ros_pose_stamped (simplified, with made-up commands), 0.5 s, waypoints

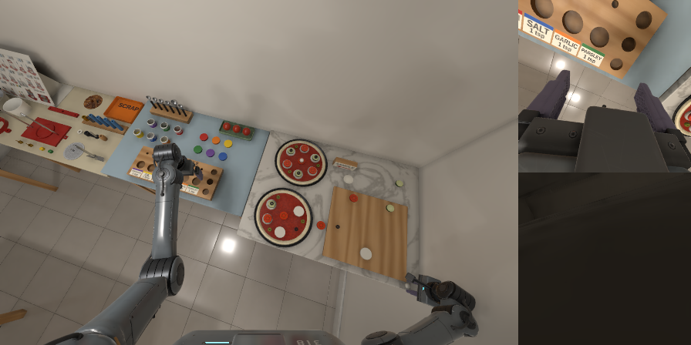R 73 -637 861, -3 -7 -100, -93 36 0, 31. L 510 303 1007, 0 0 -100, 0 -100 0, 94. Base. Head 0 68. Camera 217 0 1782, 37 0 -93, 0 -100 0
right_pose: {position: {x: 0.0727, y: -0.6367, z: 0.8606}, orientation: {x: 0.563, y: -0.826, z: 0.021, w: 0.031}}
right_gripper: {position: 0.0309}
left_pose: {position: {x: 0.5097, y: 0.3028, z: 1.0068}, orientation: {x: -1.000, y: 0.000, z: 0.000, w: 0.000}}
left_gripper: {position: 0.0940}
base: {forward: 0.0000, left: 0.0000, turn_left: 0.000}
head: {pan: 0.000, tilt: 1.188}

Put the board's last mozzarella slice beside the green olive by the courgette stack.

right_pose: {position: {x: 0.0724, y: -0.6362, z: 0.8595}, orientation: {x: 0.563, y: -0.825, z: 0.021, w: 0.032}}
right_gripper: {position: 0.0209}
base: {forward: 0.0000, left: 0.0001, turn_left: 0.000}
